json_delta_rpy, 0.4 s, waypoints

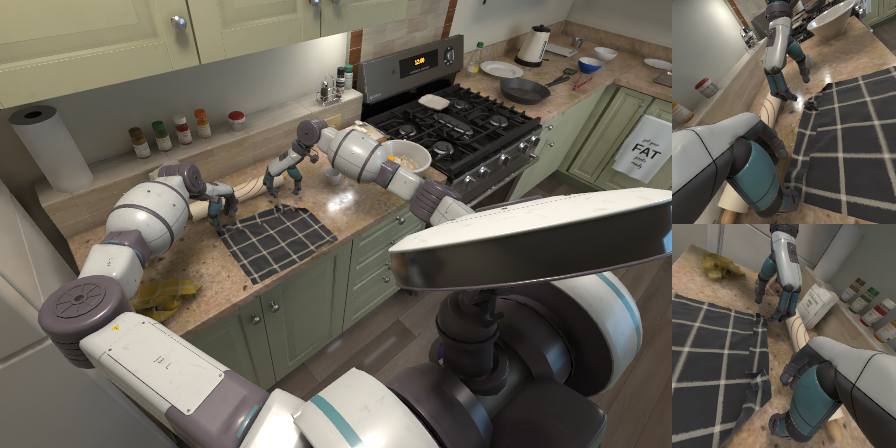R 905 -179 976, -4 -6 -100, 53 85 -7, 53, tips 22 21 153, 30 94 155, 5 94 155. L 893 59 980, -3 5 -100, -57 82 6, 53, tips 22 -22 153, 30 -94 155, 6 -95 154. Base. Camera 32 287 1796, 55 -45 -71, -60 -80 4

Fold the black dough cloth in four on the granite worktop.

{"right": {"position": {"x": -23.2, "y": -27.6, "z": 59.3}, "rotation": {"roll": 3.2, "pitch": -1.9, "yaw": -24.7}, "thumb": {"thumb_x": 0.0, "thumb_y": 0.1, "thumb_z": 0.0}, "index": {"index_x": 0.0, "index_y": -0.1, "index_z": 0.0}, "middle": {"middle_x": -0.1, "middle_y": 0.2, "middle_z": 0.1}}, "left": {"position": {"x": -17.3, "y": 17.4, "z": 63.0}, "rotation": {"roll": -3.1, "pitch": -1.8, "yaw": 21.9}, "thumb": {"thumb_x": 0.1, "thumb_y": 0.1, "thumb_z": -0.1}, "index": {"index_x": 0.0, "index_y": 0.1, "index_z": 0.0}, "middle": {"middle_x": 0.0, "middle_y": -0.1, "middle_z": 0.0}}, "base": {"forward": -0.2, "left": 0.0, "turn_left": 0.0}}
